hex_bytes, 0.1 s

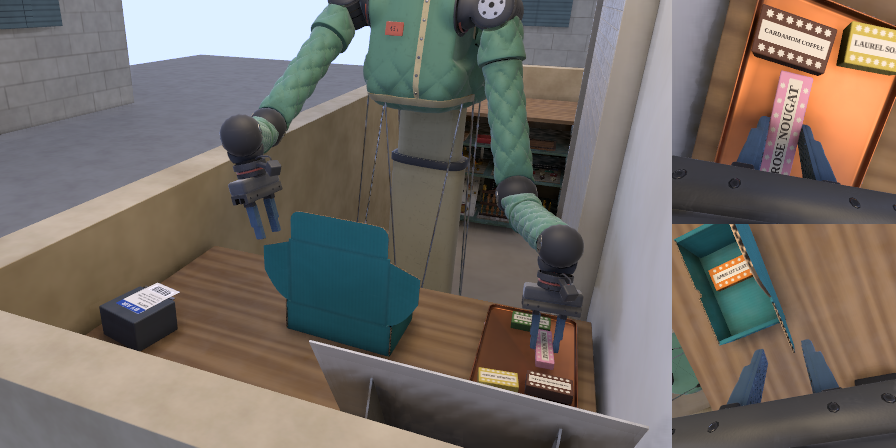R -139 475 1087, 26 95 -17, -55 0 -83, 40. L 446 663 951, -8 96 -25, -95 0 30, 33. Base. Camera 709, 1 39 92, 100 -2 0

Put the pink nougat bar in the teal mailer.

800800800800800800A2984380870B800800800CC5800800800
